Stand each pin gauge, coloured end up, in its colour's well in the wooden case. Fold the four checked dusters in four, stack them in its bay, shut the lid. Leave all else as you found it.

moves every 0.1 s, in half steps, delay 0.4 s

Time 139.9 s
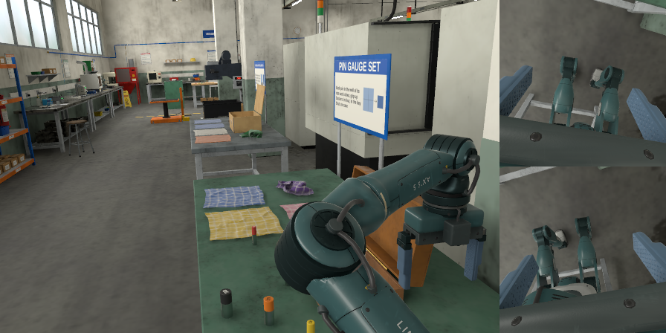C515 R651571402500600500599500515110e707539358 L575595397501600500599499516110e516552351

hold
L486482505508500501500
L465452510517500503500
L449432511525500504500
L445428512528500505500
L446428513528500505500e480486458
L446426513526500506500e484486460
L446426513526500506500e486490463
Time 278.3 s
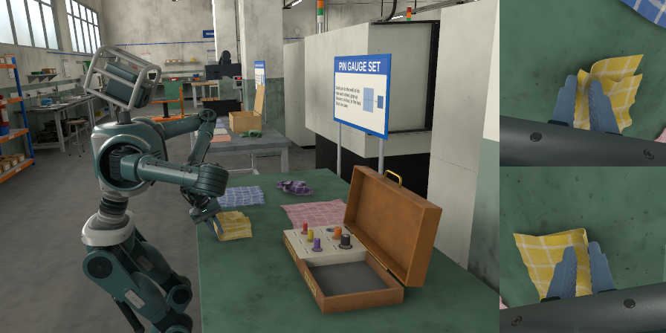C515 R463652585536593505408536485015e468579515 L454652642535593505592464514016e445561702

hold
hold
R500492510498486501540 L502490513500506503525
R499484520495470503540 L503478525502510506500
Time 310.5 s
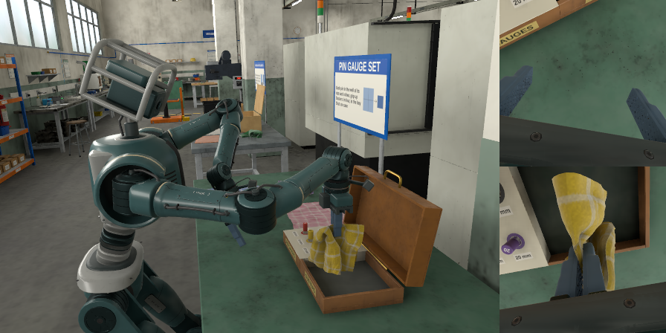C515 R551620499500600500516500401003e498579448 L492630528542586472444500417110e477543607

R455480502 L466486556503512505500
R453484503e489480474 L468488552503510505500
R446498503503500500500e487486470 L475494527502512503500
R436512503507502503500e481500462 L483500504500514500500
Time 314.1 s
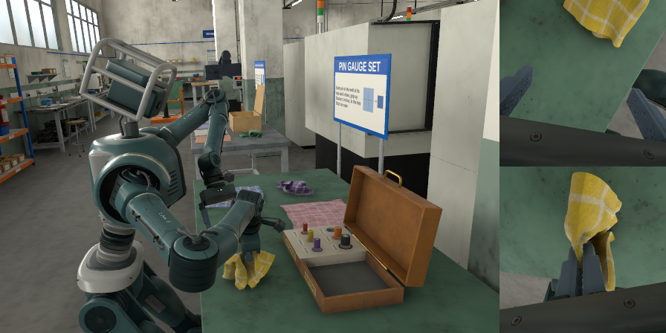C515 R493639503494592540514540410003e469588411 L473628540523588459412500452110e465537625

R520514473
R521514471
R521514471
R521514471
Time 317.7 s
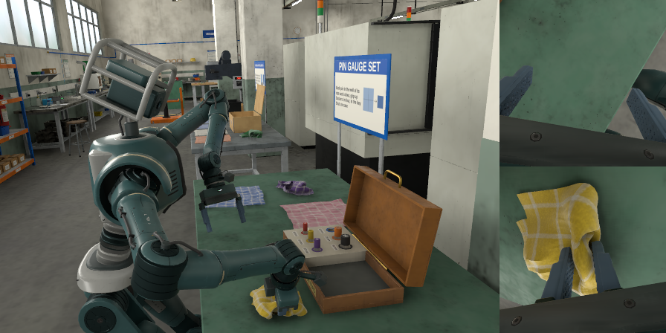C515 R511655469494590543513544411022e455586403 L473628540522588459412500452110e465537625

R503462483490500500500
R501476492
R500492497
hold
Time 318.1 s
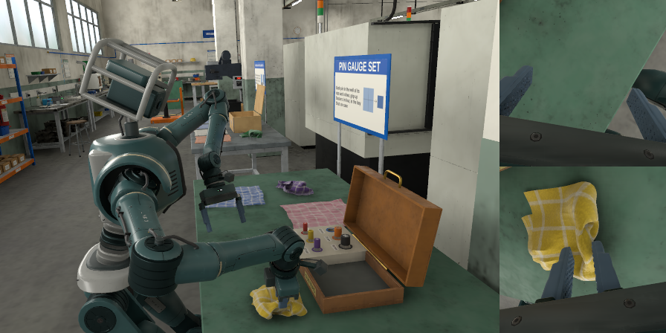C515 R511646465495592538514538409022e454583402 L473628540523588459412500452110e465537625

hold
R486484522489500498540
R470470545481500497540
R466462556475500496540
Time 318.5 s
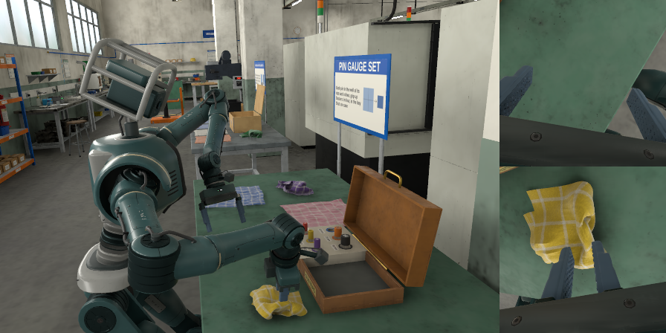C515 R512642463495594534514535407022e454582402 L473628540522588459412500452110e465537625

R466462556476500497534
R466462553476500497500e555500530
R466462553478500496500
R466462553478500496500
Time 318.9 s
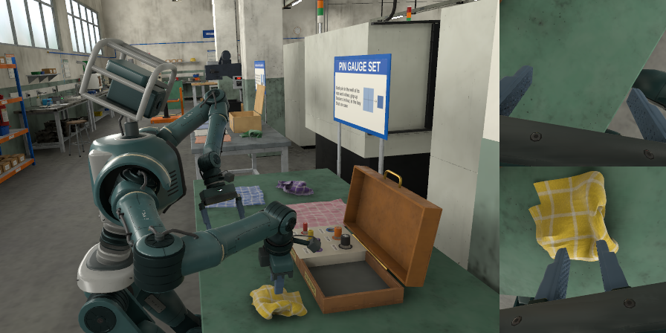C515 R507637471497597523515523404041e458582404 L473628540523588459412500452110e465537625

R467464550478500496500
R480478531484500499500
R494492512
hold
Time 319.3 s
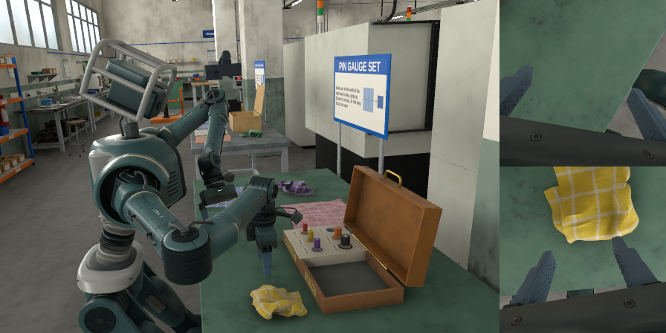C515 R500628483499600506515506401066e471583411 L473628540522588459412500452110e465537625

hold
R531526505500500500468
R563552510
R578566511
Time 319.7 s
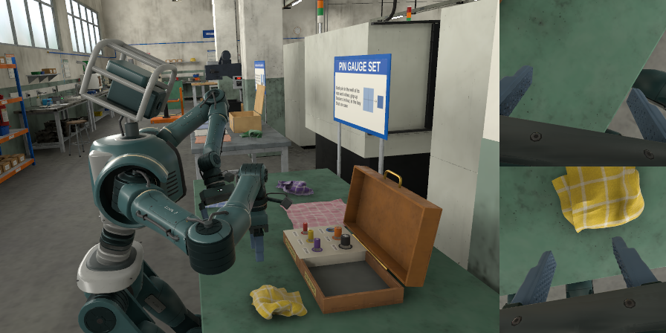C515 R498625487500600499515499401066e477582416 L473628540523588459412500452110e465537625

R578564511497500500500
R576562511
R571560511
R546556507499500498500
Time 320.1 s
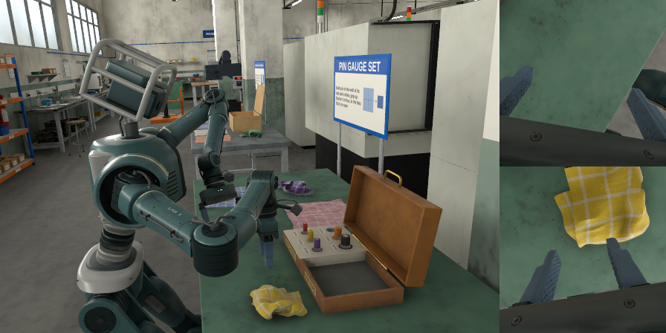C515 R508634488500600499515499401045e480586420 L473628540522588459412500452110e465537625

R518546502
R503542500
R500540500
R500540500
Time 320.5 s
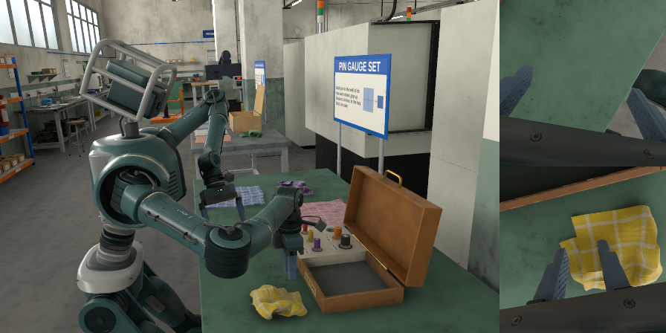C515 R522648490500600497515497401034e484591427 L473628540523588459412500452110e465537625

R500536500
R500524500
hold
hold
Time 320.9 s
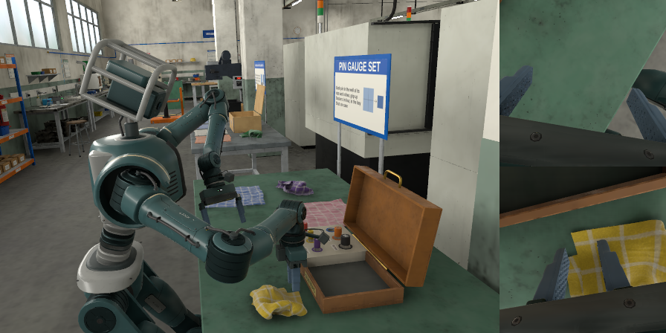C515 R522656490500600497515497401034e484595427 L473628540522588459412500452110e465537625

hold
R500500500
R500504500
R500506500
R500506500
R500506500
